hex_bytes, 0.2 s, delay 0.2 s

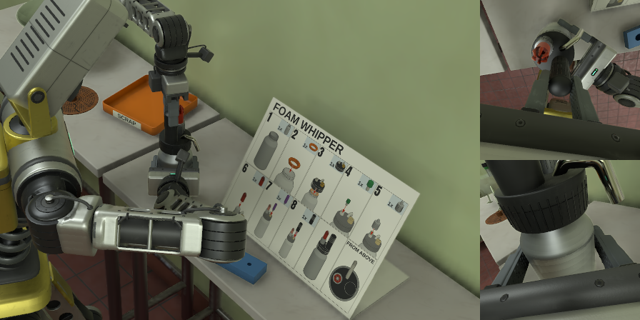R -92 1155 1449, -3 19 98, 100 0 4, 79. L -100 1011 1428, 0 100 0, 32 0 -95, 28. Base. Camera 1262, 3 62 78, 100 -5 0

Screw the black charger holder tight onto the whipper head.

8008008008008008005D17FC800800801801B53D11800800800
